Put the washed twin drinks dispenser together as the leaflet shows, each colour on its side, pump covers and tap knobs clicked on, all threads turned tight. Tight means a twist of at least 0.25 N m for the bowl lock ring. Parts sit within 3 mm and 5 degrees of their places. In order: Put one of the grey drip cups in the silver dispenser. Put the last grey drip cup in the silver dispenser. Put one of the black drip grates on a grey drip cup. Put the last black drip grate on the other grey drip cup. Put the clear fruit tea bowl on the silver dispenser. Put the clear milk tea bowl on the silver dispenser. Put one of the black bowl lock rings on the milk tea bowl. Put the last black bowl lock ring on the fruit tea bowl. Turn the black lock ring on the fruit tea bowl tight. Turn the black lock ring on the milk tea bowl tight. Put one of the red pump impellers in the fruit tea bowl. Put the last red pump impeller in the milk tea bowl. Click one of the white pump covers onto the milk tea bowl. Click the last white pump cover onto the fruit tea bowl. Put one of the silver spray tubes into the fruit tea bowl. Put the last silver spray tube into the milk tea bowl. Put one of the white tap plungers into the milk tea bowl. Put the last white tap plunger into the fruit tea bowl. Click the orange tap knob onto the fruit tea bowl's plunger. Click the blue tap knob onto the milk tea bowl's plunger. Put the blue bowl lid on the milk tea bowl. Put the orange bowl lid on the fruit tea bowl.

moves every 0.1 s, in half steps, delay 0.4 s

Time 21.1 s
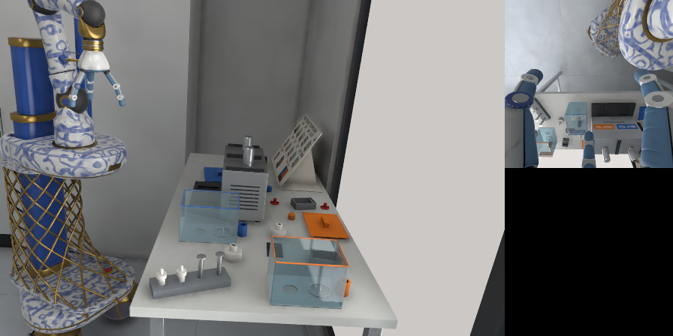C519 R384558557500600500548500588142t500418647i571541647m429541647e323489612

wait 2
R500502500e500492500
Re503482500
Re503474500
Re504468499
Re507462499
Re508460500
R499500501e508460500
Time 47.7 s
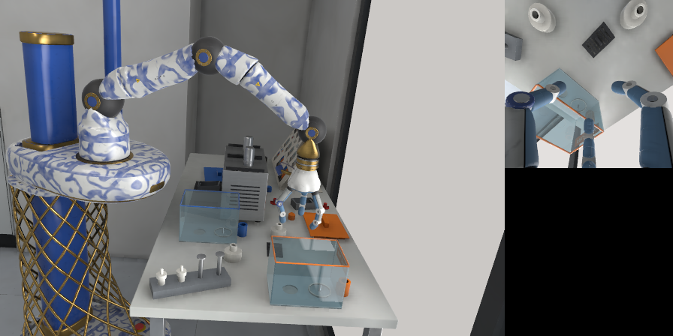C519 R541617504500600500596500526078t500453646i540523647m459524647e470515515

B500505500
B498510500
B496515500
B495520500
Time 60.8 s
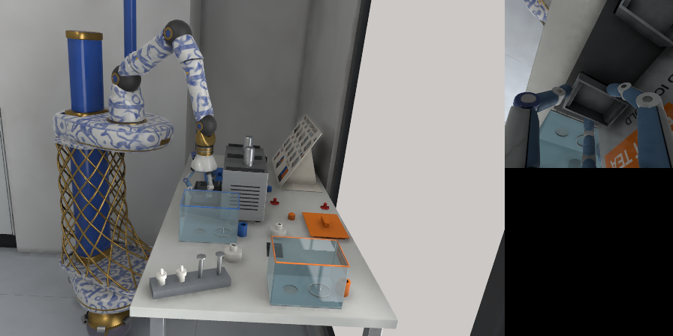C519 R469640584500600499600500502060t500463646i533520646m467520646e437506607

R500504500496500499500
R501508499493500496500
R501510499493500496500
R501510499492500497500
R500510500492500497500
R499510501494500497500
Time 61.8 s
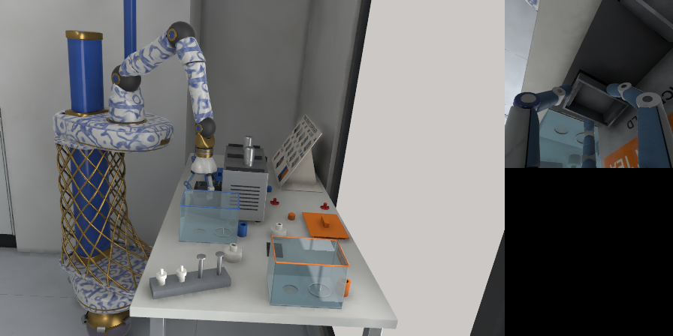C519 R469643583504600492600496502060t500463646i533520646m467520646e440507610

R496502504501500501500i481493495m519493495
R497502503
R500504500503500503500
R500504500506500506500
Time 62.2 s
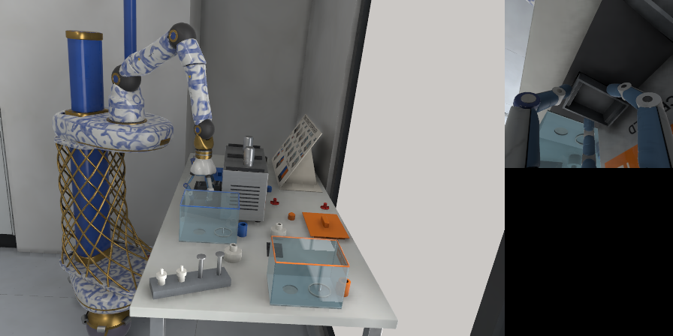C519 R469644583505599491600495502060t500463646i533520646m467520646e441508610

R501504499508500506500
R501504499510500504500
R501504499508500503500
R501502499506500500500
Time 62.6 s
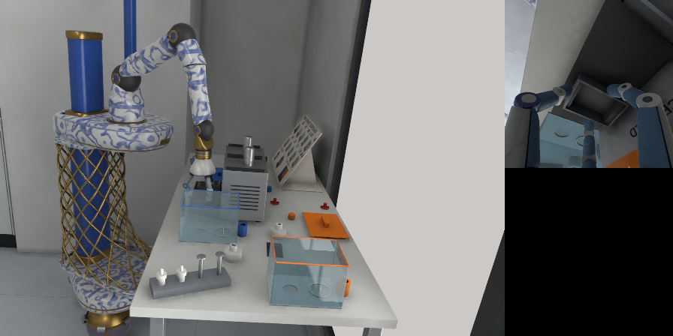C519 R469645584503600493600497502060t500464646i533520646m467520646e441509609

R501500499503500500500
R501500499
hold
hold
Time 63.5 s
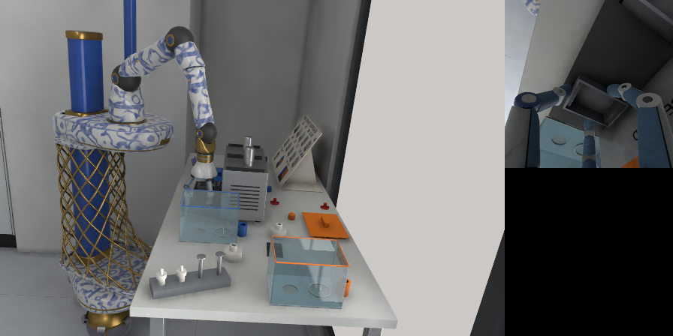C519 R469646583500600500600500502063t500462646i534521646m465520647e439511606

Rt500498500i502501500m498501500
Rt500494500i505503500m495503500
Rt500493500i506503500m495503500
R500500500i504502500
Ri502500500
hold
R500492500
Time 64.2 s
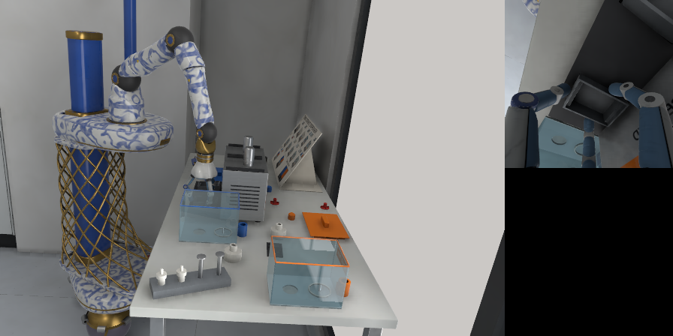C519 R469646583500600500600500502071t500458646i538523646m462522647e439511606

R500482500
R500466500
R500454500
R500460500
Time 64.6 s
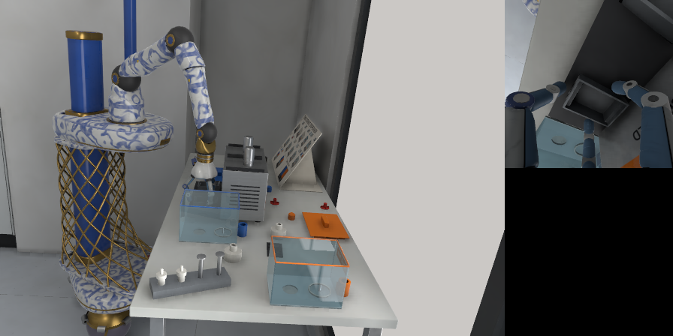C519 R469645583500600500600500502077t500454646i541524646m459524646e439511606

R500476500
R500490500
hold
hold
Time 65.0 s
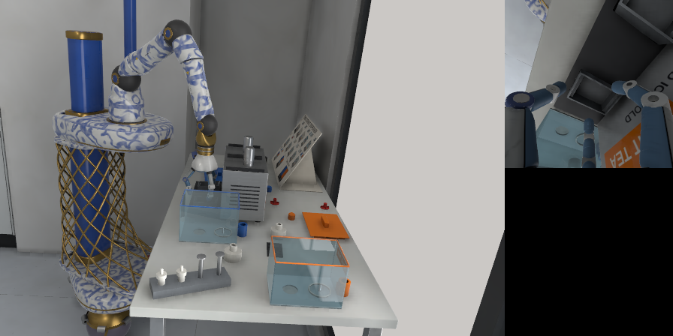C519 R469637583500600499600500502077t500454646i541523646m459524646e436504608

hold
R498498507500502500500t500505500i496498500m504497500
R497496520
R492490544500504500500i496498500m504497500
R489486569500508500500t500502500i496498500m504498500
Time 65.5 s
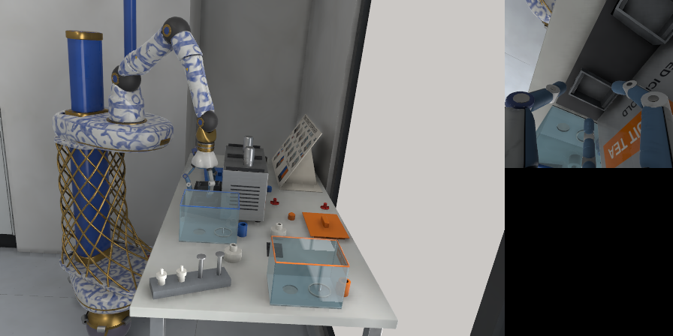C519 R469636583500600499600500502077t500454646i541523646m459524646e436504608

R490482596500510500500t500507499i491495498m509495498
R491482612500512500500t500501500i498499500m503499500
R494482620501514501500t500498501i502501501m498501501
R496482620501514501500m496502501
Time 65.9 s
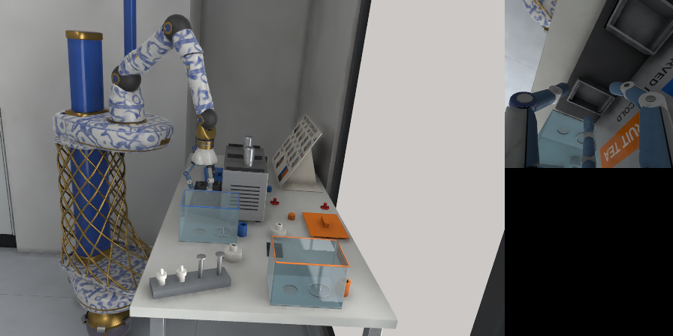C519 R468634592500600499600500498068t500459646i536521646m464521647e436500614

R504484622500516500500
R509488622501518499500
R515492622503522500500
R523496619501524501500
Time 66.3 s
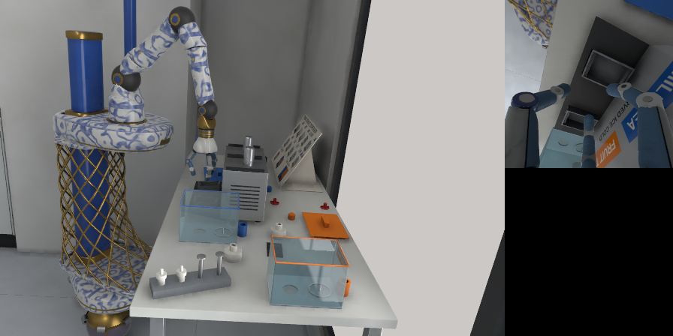C519 R466630618500600499599500489065t500459647i535520647m465520647e438493631

R535502617500526500500
R548508610501524499500
R563510600501518499500
R578510592501512499500
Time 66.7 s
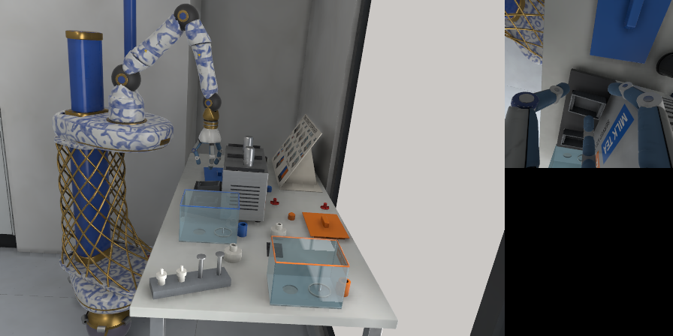C519 R469628644500600500596500473066t500459647i536521647m465520647e439491651

R589510586501508499500
R596512577
R601512570e529562547
R599512565
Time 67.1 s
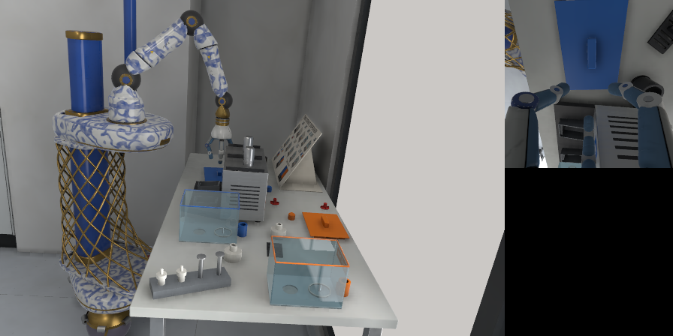C519 R482630667500600500591500459066t500459647i536521647m465520647e442497668

R591510560500498497500
R580508548
R562506535
R542506523501498499500
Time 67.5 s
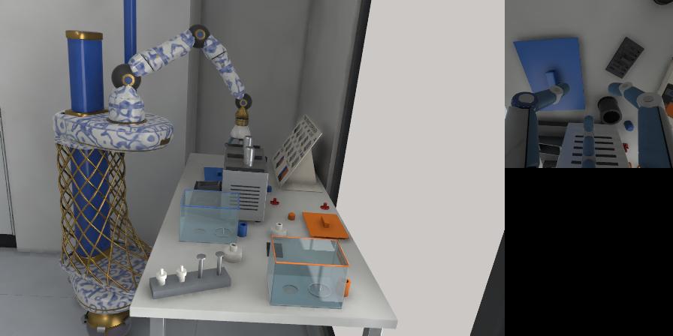C519 R503633684499600500591501458066t500459647i536521647m465520647e448511679

R524502510
R511500503
hold
hold
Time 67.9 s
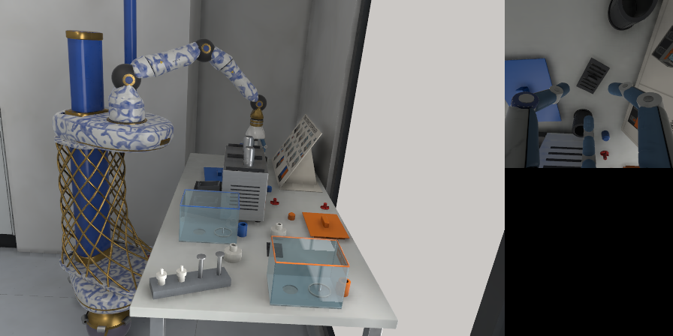C519 R516634692499600500591500458066t500459647i536521647m465520647e453523682

R500500500
hold
hold
R497510500t500506500i495497500m505497500
R493524501t500512500i490494500m510494500
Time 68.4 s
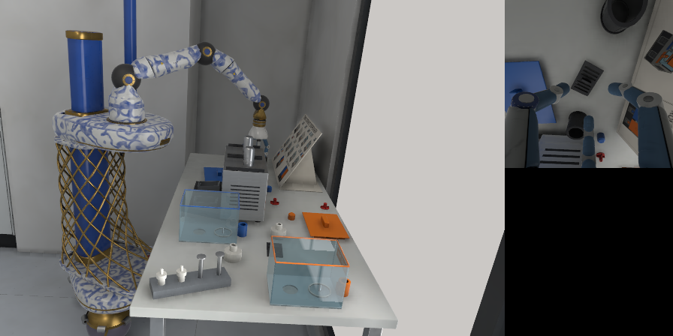C519 R518634693500600500591500459066t500459647i536521647m465520647e453524682

R490546504500498500500t500512500i489494500m511494500
R486562505t500513500i489494500m511494500
R490560504499498499500t500513500i489493500m511494500
R494550503t500513500i489493500m511494500
R496532501t500513500i489493500m511494500
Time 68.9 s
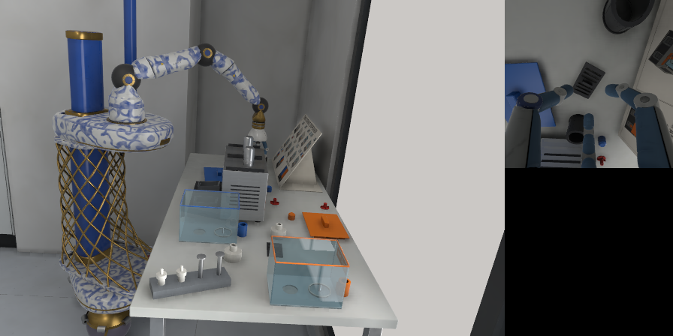C519 R516640693500600500591500459047t500469647i528516647m472516647e454527683

R499518499t500503499i496498499m504498499
Rt500507497i491495496m508495496
R500502500t500502500i496498500m504497500
Rt500503499i496498498m504498498
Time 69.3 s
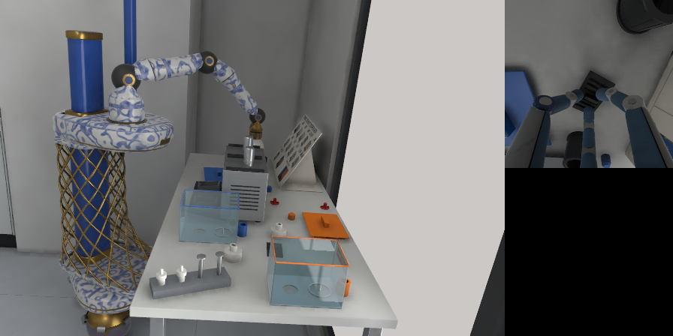C519 R515651694500600499592499460017t500485647i515509647m485509647e456534684

Rt500505498i493496496m507496496
Rt500509495i489494492m512494492
Rt500508496i490494494m511494494
hold
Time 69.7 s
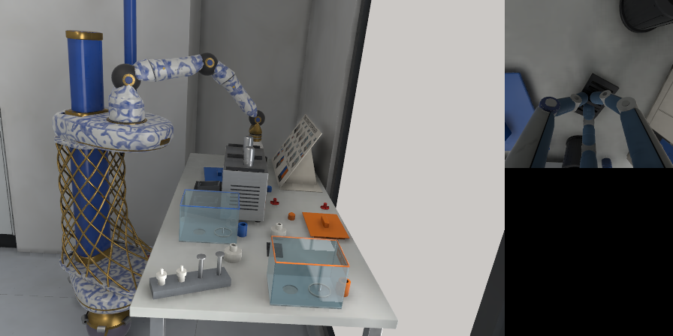C519 R515652694500600500592499460006t500490646i510506646m490506646e456534684

hold
R500496500i490495494
R499492499
R496484499500498500500
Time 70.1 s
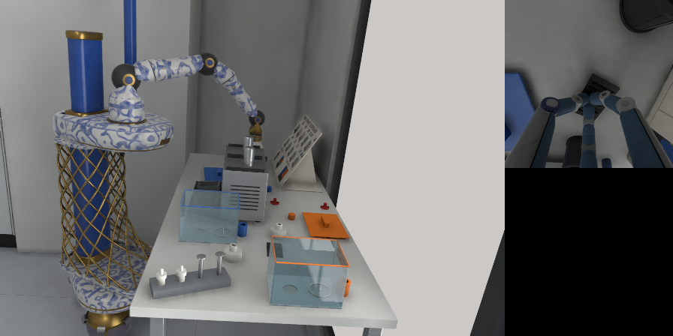C519 R515652694500600500592499460003t500491645i509504644m491505645e456534684

R490476493500496500500
R473466481501488501500
R455458468501480501500
R434456452500472500500
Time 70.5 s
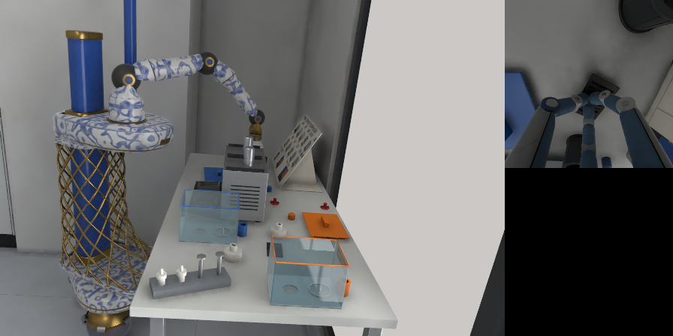C519 R515650694501600500592499460003t500491645i509504644m491505645e455533684

R420458441499466501500
R412460432499462501500
R409464426500460503500
R409466423500458503500
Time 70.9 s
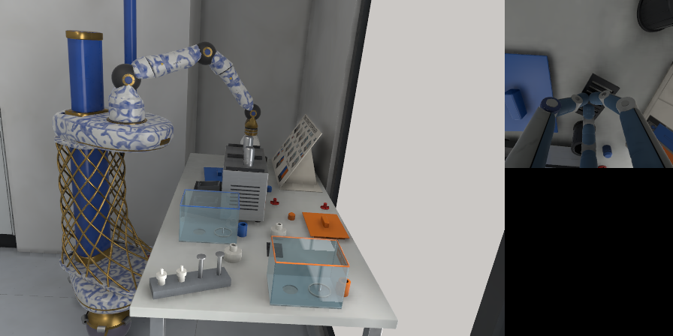C519 R506642687501600500596499474003t500491645i509504644m491505645e452518679

R411466422500456503500
R415466418500456503500
R422468414500456503500
R435472407497454503500i490496495
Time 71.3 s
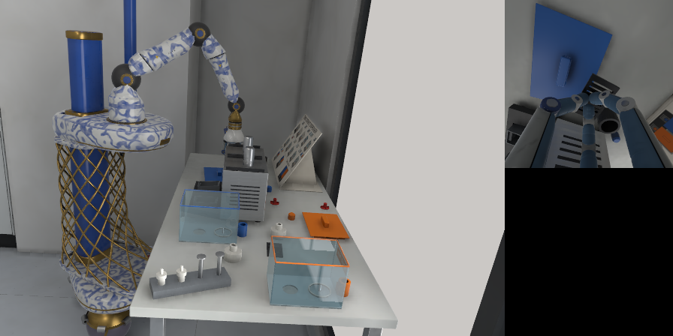C519 R487634672501600500600499503003t500491645i509504644m491505645e446501667

R449476399499450501500
R462484389500448503500
R477494384500446503500
R482504384499444501500
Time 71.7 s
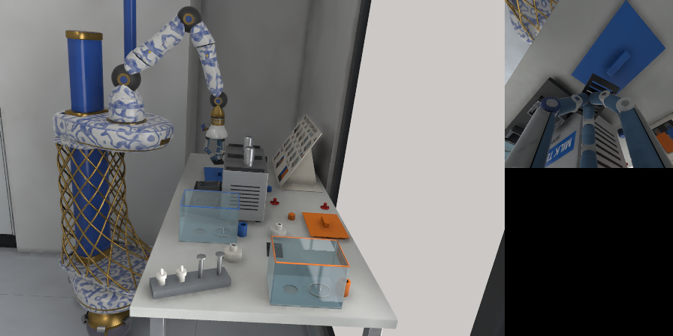C519 R470627653501600500593499536003t500491645i509504644m491505645e438490652

R484510385500444500500
R481516382500444500500
R481520382500444500500e477524413
R481522388500446500500e475528419
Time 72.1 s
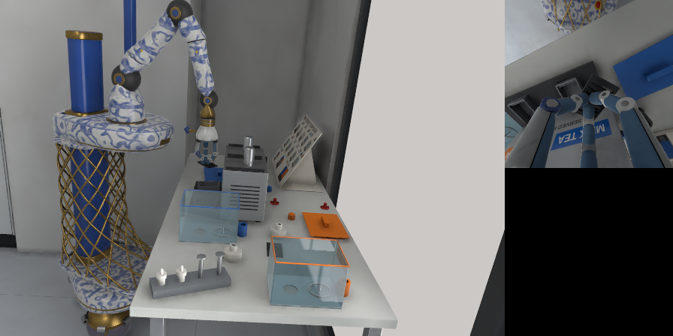C519 R464626628501600500571499570003t500491645i509505645m491505645e433488631

R481524391499446499500e469532416
R482522401499452499500
R483520416499458499500m511495493
R488514439499468499500
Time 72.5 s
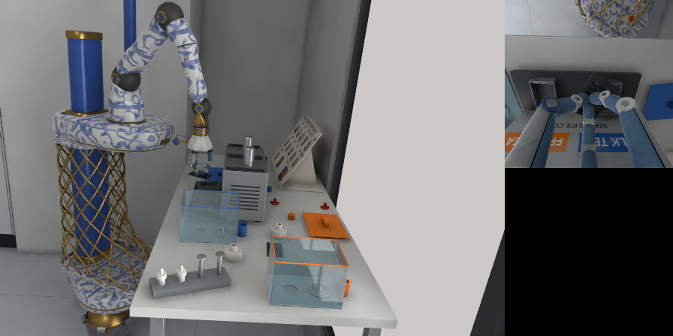C519 R460630602500600501536499593003t500491645i509505645m491505645e427494610

R492508457499480499500
R496504476500490500500
R497502489499496501500
R499502499497498500500
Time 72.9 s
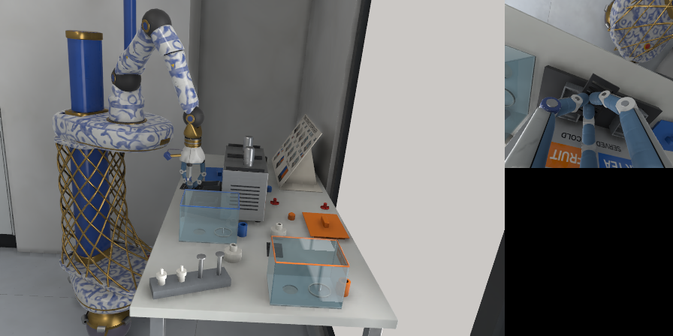C519 R457634584501600501505499600003t500491645i509505645m492505645e420500596

R500500500
hold
hold
hold
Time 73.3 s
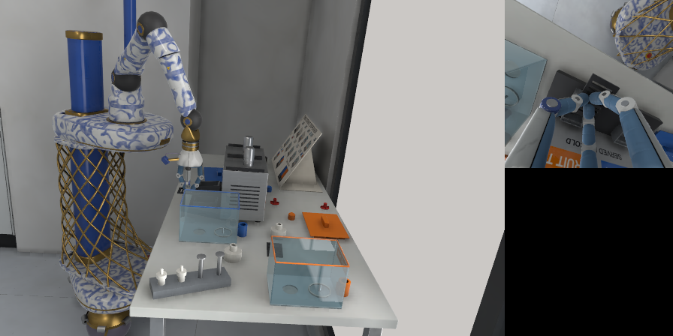C519 R456635580501600500500500600003t500491645i509505645m492505645e419501594

R514500500499500499500
R531502501494500497500
R555504500489500494500
R571504498487500493500
R559510498489500494500
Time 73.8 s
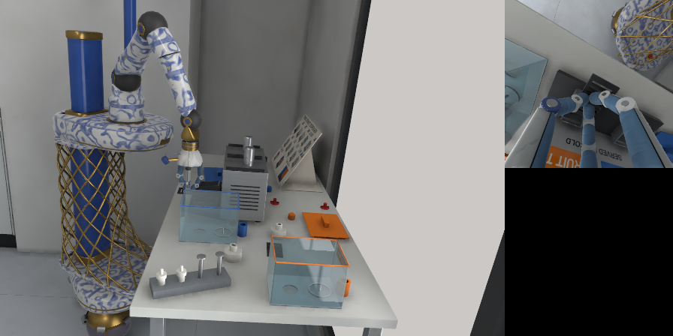C519 R457635580501600500500501600003t500491645i509505645m492505645e419502594

R535514499493500496500
R514512500
R504510499497500497500
R500508500493498496500
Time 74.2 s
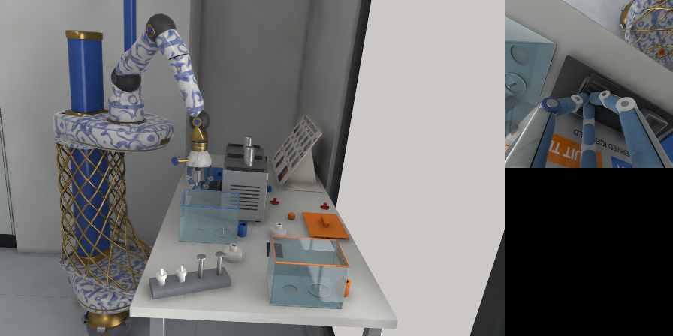C519 R469636580505600492500508600003t500491645i509505645m492505645e429504600

R497508503492498494500i489496494m511496494
R497506503494500497500
R499506501
R497504503
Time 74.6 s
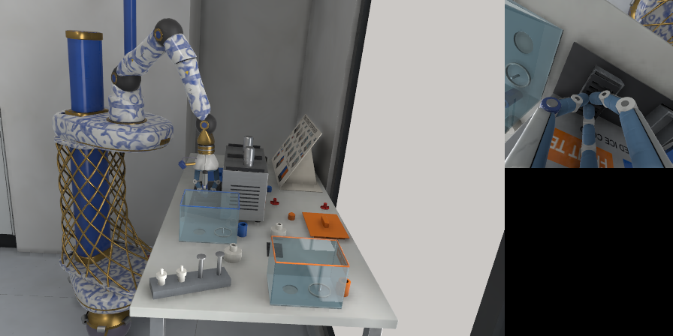C519 R472639580507599489500511599003t500491645i509505645m492505645e432505602

R494502506
R493502507
R496502504503500503500
R499504501506500506500
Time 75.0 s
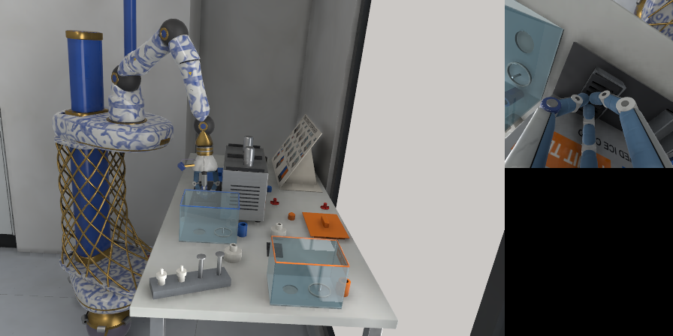C519 R472640580509599486500514599003t500492645i509505645m492505645e435506605

R500506497508500509500
R503508497511500512500
R503510497515500510500
R501508496514500506500
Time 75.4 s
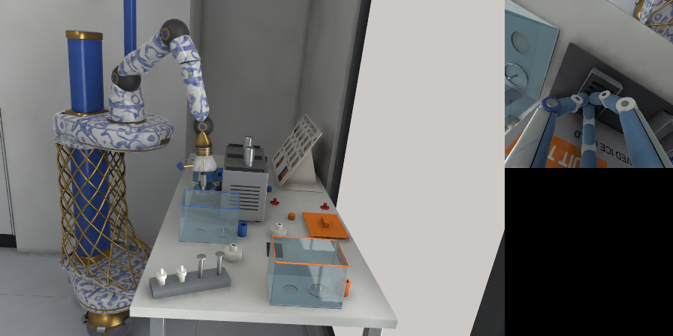C519 R471641581508599487500513599003t500492645i508505645m491505645e434506603

R500504497510500502500
R500504497506500500500
R503504497
hold
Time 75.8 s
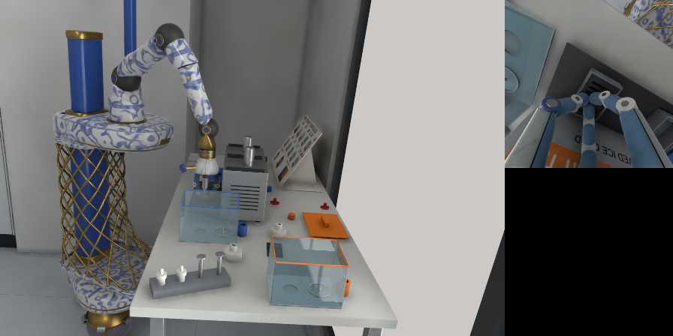C519 R471643581501600496499504600003t500492645i508505645m491505645e430511595

R501504499
hold
hold
Rt500503498i494498497m506497497
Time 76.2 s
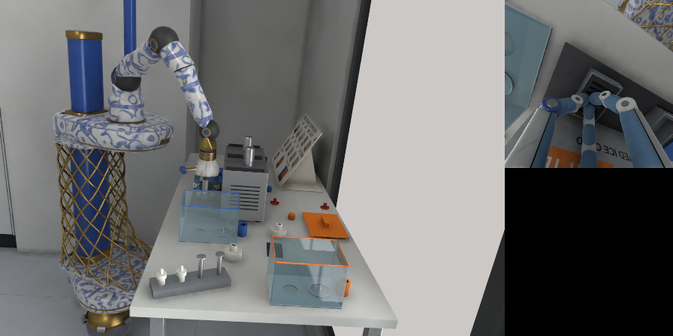C519 R472643580500600500499500600003t500492644i508505645m492505645e429512593

Rt500500501i499500500m501500500
Rt500499500i501500500m499500500
Rt500498500i501501500m499501500
Rt500497500i502501500m498501500
Rt500496500i503502500m497502500
Rt500495500i504503500m496503500
Rt500495501i504503501m496503501
Rt500495501i504503501m496503501
Rm496502501
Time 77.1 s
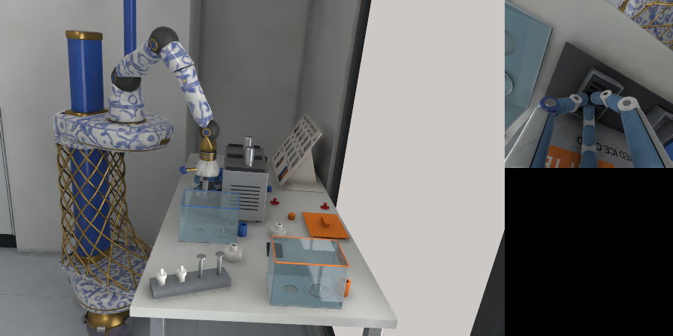C519 R472643580500600500499500600007t500490644i511506644m490506644e429512593

R500500500t500496501i503502501m496502501
R500492500t500497502m497502502
R496478499t500495503i503501502m497501502
R490458498t500501500i496497499m504497499
R486454500t500507497i490494496m510494495
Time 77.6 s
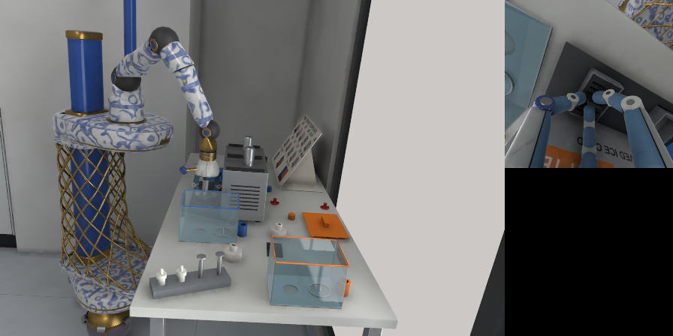C519 R472643580500600500499500600014t500486644i513508644m487508644e429512593

R487466501t500498501i501501501m499500501
R492482500
hold
hold
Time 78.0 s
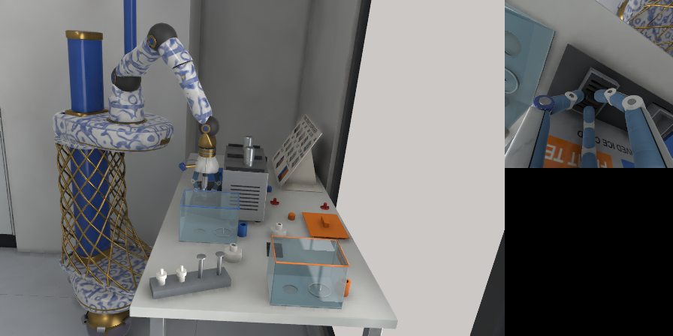C519 R470636580500600499499501600016t500484645i514508645m486508645e425506594

hold
R489496503t500495500i505503500m495503500
R476488509t500489500i510506500m490506500
R464472521t500485500i514508500m486508500
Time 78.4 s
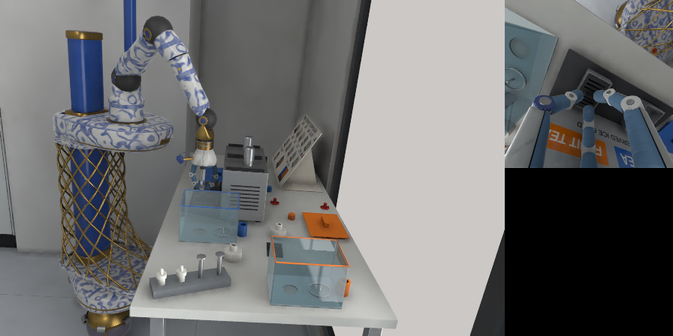C519 R469633580500600500499500600021t500481647i515509646m484509646e423505594

R456458532t500483499i516509500m485509500
R446444541t500488499
R440436550t500494500
R445440547
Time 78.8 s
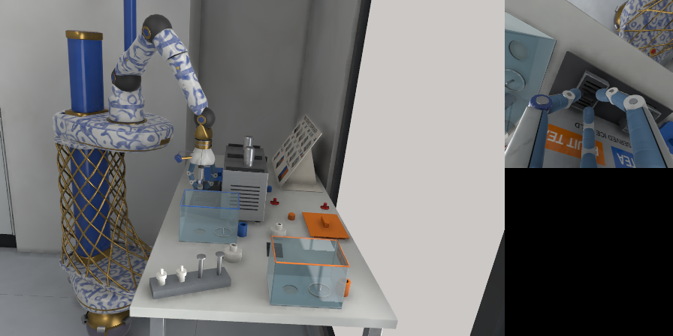C519 R465631581500600500499500600036t500473647i522513646m478513646e420500596

R460452539
R477468525
R491484514
R499494504
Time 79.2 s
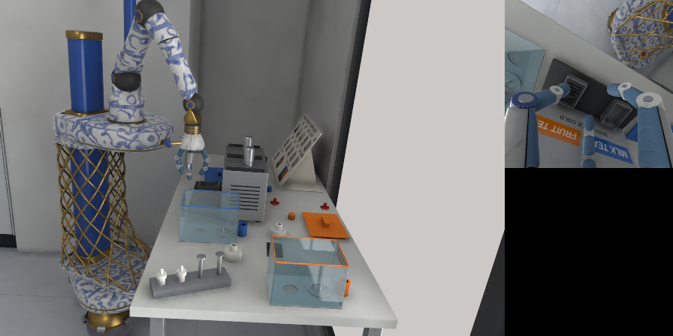C519 R453619591501600499499501600065t500459646i535521646m465520646e410486606

hold
hold
hold
B501498500
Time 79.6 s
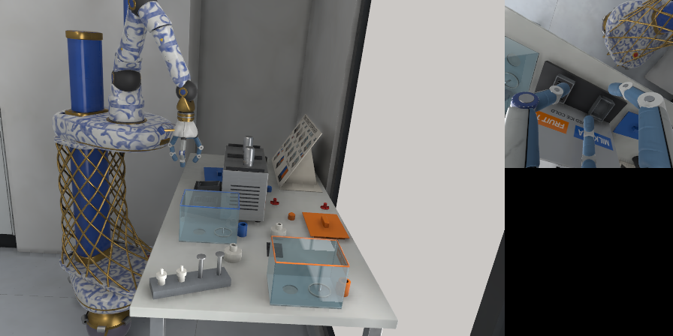C519 R449613596500600499499501600066t500459647i536521646m465520646e407482609

B505492500
B509484500
B514475500
B519467500
B523459500
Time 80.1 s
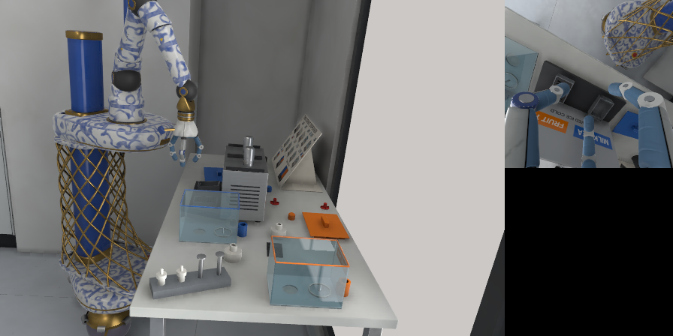C519 R449613595500600499499501600066t500459647i536521646m465520646e407483608

B526453499
B529449499
B531445500
B533442500
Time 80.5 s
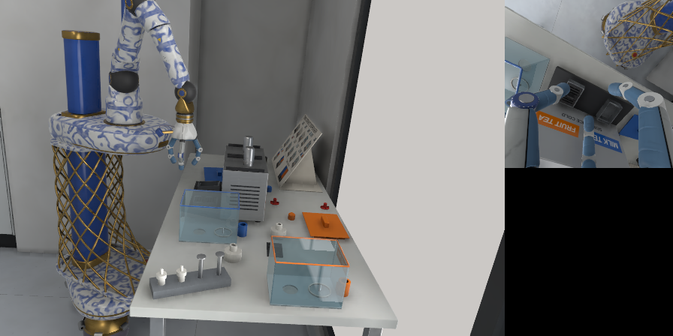C519 R450613581500600499499501600066t500459647i536521646m465520646e407483592

B533440500
B534440500
B533441500
B532444499
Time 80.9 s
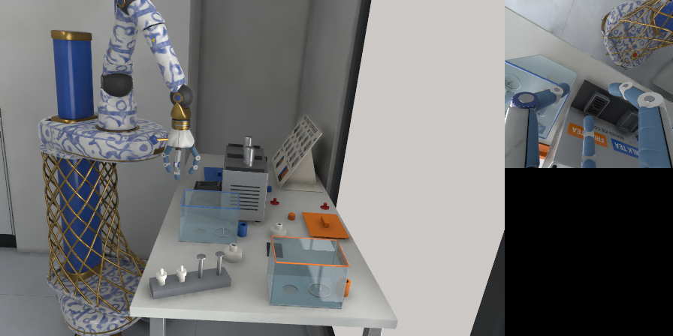C519 R450613555500600499499501600066t500459647i536521646m465520646e408483565

B529448499
B526454500
B522460500
B519466500
